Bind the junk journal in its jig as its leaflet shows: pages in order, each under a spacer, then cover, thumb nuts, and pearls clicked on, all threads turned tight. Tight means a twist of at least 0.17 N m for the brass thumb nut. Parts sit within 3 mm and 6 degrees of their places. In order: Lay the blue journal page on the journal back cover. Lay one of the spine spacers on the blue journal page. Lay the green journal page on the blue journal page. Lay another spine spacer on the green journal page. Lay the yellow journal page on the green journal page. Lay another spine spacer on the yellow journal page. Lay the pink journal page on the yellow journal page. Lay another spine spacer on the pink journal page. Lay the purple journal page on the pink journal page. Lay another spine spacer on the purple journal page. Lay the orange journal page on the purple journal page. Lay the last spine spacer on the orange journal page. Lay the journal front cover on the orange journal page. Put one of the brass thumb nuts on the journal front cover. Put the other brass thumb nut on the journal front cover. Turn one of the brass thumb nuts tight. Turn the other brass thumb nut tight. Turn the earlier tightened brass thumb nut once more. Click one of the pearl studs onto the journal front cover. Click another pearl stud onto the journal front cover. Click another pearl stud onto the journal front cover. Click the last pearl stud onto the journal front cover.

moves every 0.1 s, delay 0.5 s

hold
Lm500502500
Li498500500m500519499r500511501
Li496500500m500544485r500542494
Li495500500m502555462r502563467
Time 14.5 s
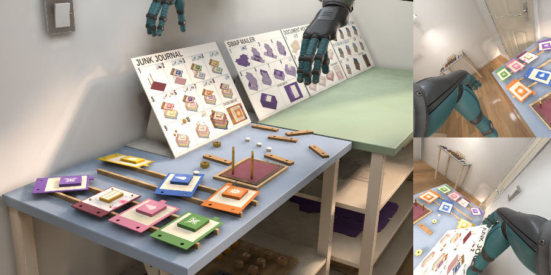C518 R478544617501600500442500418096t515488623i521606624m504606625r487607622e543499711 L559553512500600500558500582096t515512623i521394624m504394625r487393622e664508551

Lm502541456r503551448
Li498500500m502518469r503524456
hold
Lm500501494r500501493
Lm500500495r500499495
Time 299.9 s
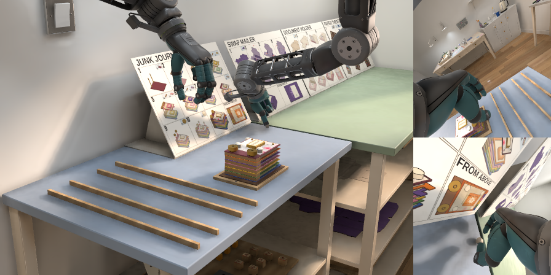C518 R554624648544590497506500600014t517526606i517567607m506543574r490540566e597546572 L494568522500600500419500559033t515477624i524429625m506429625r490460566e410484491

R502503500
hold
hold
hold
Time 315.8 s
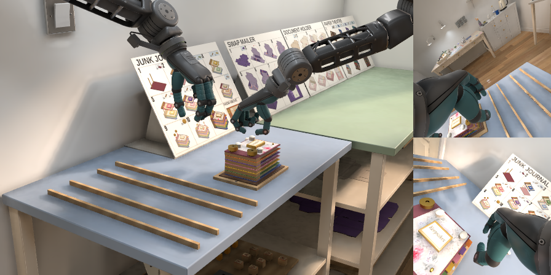C518 R533610577499600498409500542014t517527606i517567608m506544574r490540566e639525576 L494578522500600500419500559033t515477624i524429625m506429625r490460566e412489493

R501513540500506499500
R500511533500505500500
R501508522500504500500 L500500500
R501505515
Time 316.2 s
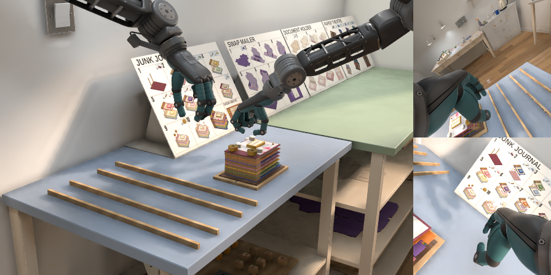C518 R534616596499600499414499550014t517527606i517567608m506544574r490540566e637525582 L494578522500600500419499559033t515477624i524429625m506429625r490460566e412489493

hold
R501501503
hold
hold
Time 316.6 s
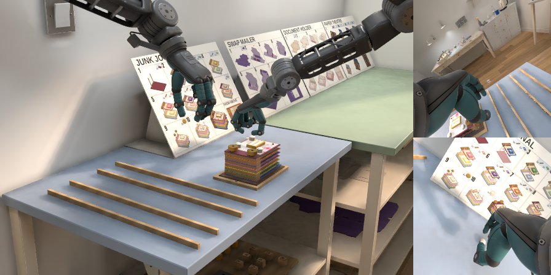C518 R535622611499600499418500557014t517527606i517567608m506544574r490540566e633526587 L494578522500600500419499559033t515477624i524429625m506429625r490460566e412489493

R500505500
R499510499
R499512499
R499509500
R500506500501501500500
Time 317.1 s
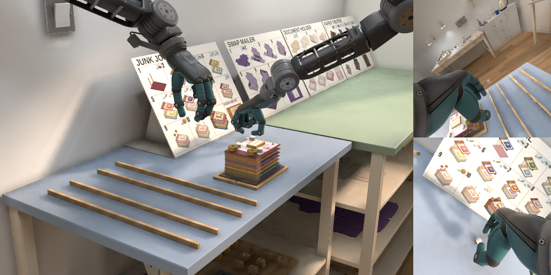C518 R535623614499600499419500558014t517527606i517567608m506544574r490540566e632527588 L494578522500600500419500559033t515477624i524429625m506429625r490460566e412489493

R500504500
R500502500500500500500
R500500501
hold
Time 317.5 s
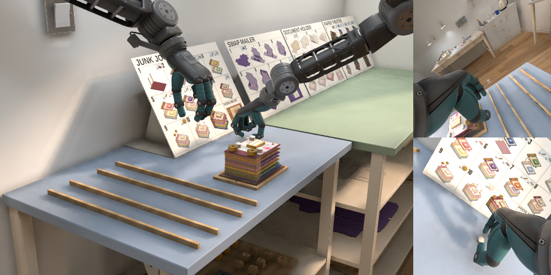C518 R535626613500600499419500558014t517527606i517567608m506544574r490540566e630528587 L494578522500600500419500559033t515477624i524429625m506429625r490460566e412489493

hold
Rt500505500i501495500
hold
Ri501495500
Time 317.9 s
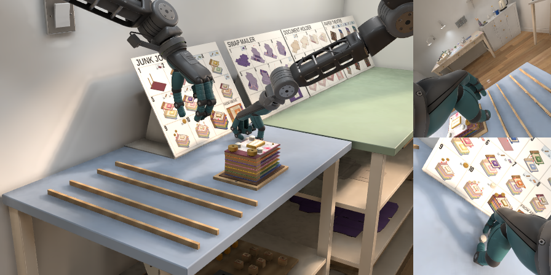C518 R534628613499600499419500559014t517527606i517567608m506544574r490540566e630529586 L494578522500600500419500559033t515477624i524429625m506429625r490460566e412489493

Ri500495500
Rt500501500i500495500
Rt500501500i500495500
Rt500499499i500499499
